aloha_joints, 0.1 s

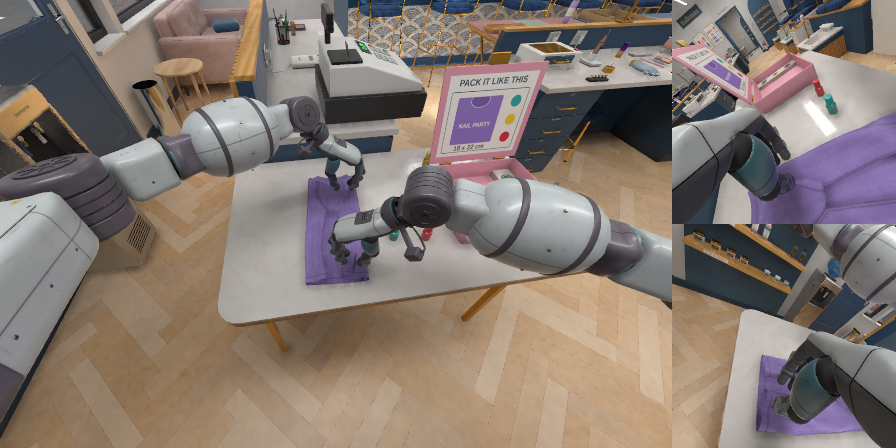R joints 74 55 -65 128 66 -59 1, 530 -76 93, 0 0 -100, 40 92 0, 20, tips 21 38 153, 30 78 154, 6 79 154. L joints 99 22 -83 74 98 -56 -41, 796 -84 94, 1 0 -100, -9 100 0, 24, tips 21 -36 153, 30 -80 154, 6 -80 155. Torso joints 467. Base. Head -5 50. Camera 200 -7 622, 64 -6 -77, -9 -100 0
[1.723, 0.384, -1.457, 1.297, 1.718, -0.979, -0.708, 0.20, 0.021, -0.036, 0.153, 0.030, -0.080, 0.154, 0.006, -0.080, 0.155, 1.285, 0.958, -1.139, 2.242, 1.148, -1.026, 0.012, 0.17, 0.021, 0.038, 0.153, 0.030, 0.078, 0.154, 0.006, 0.079, 0.154, 0.467, 0.000, 0.000, 0.000, -0.087, 0.874]

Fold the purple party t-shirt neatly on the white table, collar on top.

[1.745, 0.407, -1.469, 1.336, 1.718, -0.974, -0.653, 0.21, 0.022, -0.036, 0.153, 0.030, -0.081, 0.154, 0.006, -0.080, 0.155, 1.285, 0.959, -1.139, 2.242, 1.148, -1.027, 0.012, 0.17, 0.021, 0.037, 0.153, 0.030, 0.078, 0.154, 0.006, 0.079, 0.154, 0.467, 0.000, 0.000, 0.000, -0.086, 0.874]
